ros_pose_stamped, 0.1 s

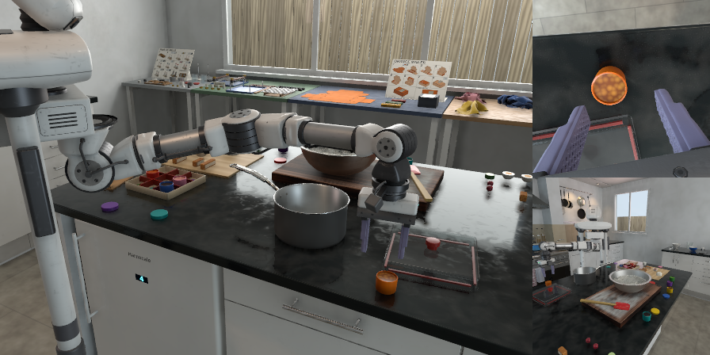R 708 -475 96, -1 0 -100, -64 77 1, 62. Base. Camera 105 -1049 557, 46 81 -36, 87 -50 0
pose: {position: {x: 0.7085, y: -0.4751, z: 0.0963}, orientation: {x: 0.338, y: -0.941, z: -0.003, w: 0.004}}
gripper: {position: 0.0625}
base: {forward: 0.0000, left: 0.0000, turn_left: 0.000}

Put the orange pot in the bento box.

pose: {position: {x: 0.7057, y: -0.4946, z: 0.0871}, orientation: {x: 0.339, y: -0.941, z: 0.000, w: 0.002}}
base: {forward: -0.0001, left: 0.0000, turn_left: 0.000}
